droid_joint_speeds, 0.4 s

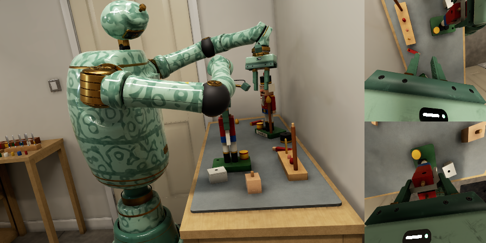R joints 83 4 -78 99 124 -129 139, 389 48 985, 0 0 -100, -2 -100 0, 66. L joints 113 33 -99 80 149 -105 -37, 534 155 1089, -10 -23 -97, -91 42 0, 30. Torso joints 328. Base. Camera 425 -958 1255, -19 95 -23, 97 16 -15

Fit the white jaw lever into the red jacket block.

[0.00, 0.00, -0.01, -0.01, -0.01, 0.00, -0.01, 0.26, 0.00, 0.00, 0.00, 0.00, 0.00, 0.00, 0.00, 0.73, 0.000, 0.000, 0.000, 0.000]
